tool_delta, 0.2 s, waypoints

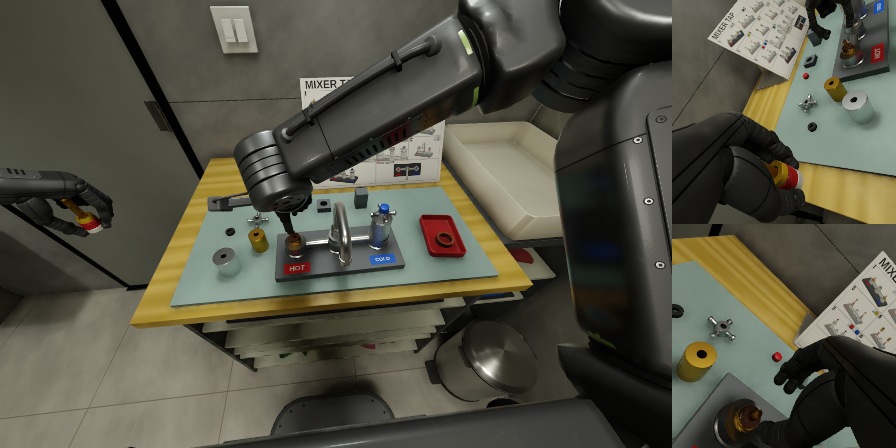R -88 320 299, 0 100 0, -10 0 99, 35, tips 13 16 105, 20 63 105, 6 63 105, -8 33 56, -17 33 50. L -390 271 241, 1 100 1, -62 1 -79, 15, tips 11 -24 104, 20 -51 105, 5 -52 106, -8 -36 47, -18 -35 43. Base. Head -6 48. Camera 445, 0 74 67, 100 0 0

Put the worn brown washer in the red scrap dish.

R500499516499500501500t500500499m500499500r500500500l500500500 L479524495499499500485t501488496i499507498m500506498r500500500l500500500
